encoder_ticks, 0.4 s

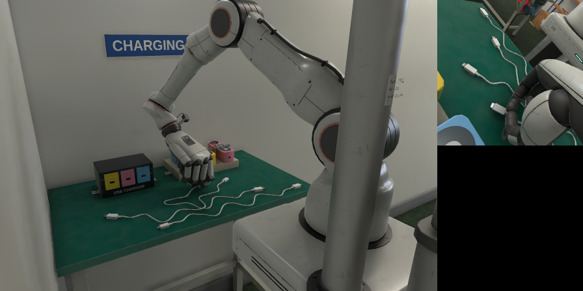R joints -14 49 81 -38 104 138, 561 83 8, 0 2 -100, -91 -42 -1, 0, tips 21 58 155, 27 75 157, 10 64 89, -14 61 80, -32 59 72. Torso joints 472. Base. Camera -277 476 460, 82 -47 -31, -50 -87 -1
1888,2604,2973,1611,3231,3624,0,21,58,155,27,75,157,10,64,89,-14,61,80,-32,59,72,472,0,0,2048

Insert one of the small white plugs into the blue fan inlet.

1888,2610,2974,1616,3221,3629,0,26,66,151,28,68,153,9,64,89,-14,61,80,-31,59,72,472,0,0,2048
